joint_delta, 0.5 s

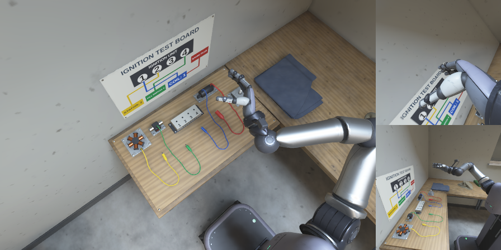R joints 143 54 54 123 19 72 13, 572 -158 434, 91 40 13, 40 -92 4, 81, tips 13 -10 103, 18 89 104, 3 90 105, -11 90 102. Torso joints 724. Base. Camera 374 162 1015, 28 -24 -93, -65 -76 1

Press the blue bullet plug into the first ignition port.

R501500501503501502500500 B538486500
